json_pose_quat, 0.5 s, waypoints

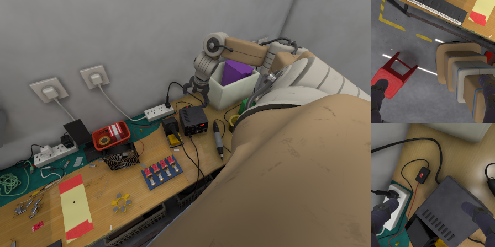R 366 -578 151, 27 -17 -95, -96 3 -28, 91, tips 0 -59 146, 0 49 147. L 279 283 339, 0 0 -100, 0 -100 0, 126, tips 0 75 146, 0 -74 147. Base. Head -55 50. Camera 61 -65 688, 37 -53 -77, -82 -57 0
{"right": {"position": [0.366, -0.578, 0.151], "rotation": [0.038, -0.680, 0.715, -0.157], "gripper": 0.091, "thumb": [0.000, -0.059, 0.146], "index": [0.000, 0.049, 0.147]}, "left": {"position": [0.279, 0.283, 0.339], "rotation": [0.001, -1.000, 0.000, 0.001], "gripper": 0.126, "thumb": [0.000, 0.075, 0.146], "index": [0.000, -0.074, 0.147]}, "base": [0.000, 0.000, 0.000], "head": [-0.960, 0.873]}

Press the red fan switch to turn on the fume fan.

{"right": {"position": [0.404, -0.587, 0.148], "rotation": [0.002, -0.844, 0.507, -0.175], "gripper": 0.057, "thumb": [0.000, -0.043, 0.146], "index": [0.000, 0.027, 0.147]}, "left": {"position": [0.279, 0.284, 0.339]}}
